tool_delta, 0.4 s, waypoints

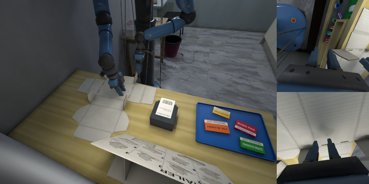R -146 590 535, 20 98 -6, 27 0 96, 30. L -38 603 748, -9 94 -33, -25 -35 -90, 30. Base. Camera 635, -6 75 66, 100 7 0

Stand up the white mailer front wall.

R510502529500500500500 L498515505500500500500 B500500500
